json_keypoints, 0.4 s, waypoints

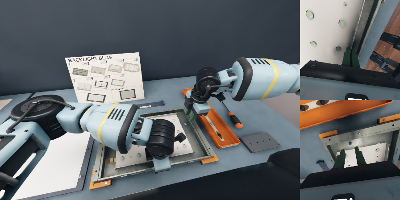R 437 -259 92, 1 0 -100, -100 0 -1, 30. L 292 -65 32, 0 0 -100, -100 0 0, 3. Base. Head -10 45. Camera 181 -14 493, 70 -13 -70, -18 -98 0
{"right": {"points": [434.9, -259.2, 211.8, 461.6, -258.9, 92.2, 411.8, -259.0, 91.5]}, "left": {"points": [292.7, -64.4, 152.4, 281.1, -64.9, 32.4, 303.9, -64.8, 32.4]}, "base": [0.0, 0.0, 0.000], "head": [-0.178, 0.780]}

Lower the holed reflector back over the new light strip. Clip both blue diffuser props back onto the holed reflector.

{"right": {"points": [435.6, -259.2, 212.1, 461.3, -259.3, 92.2, 411.4, -259.3, 91.9]}, "left": {"points": [292.1, -65.2, 155.4, 273.6, -64.9, 35.3, 311.3, -64.6, 35.4]}, "base": [0.1, 0.0, 0.000]}
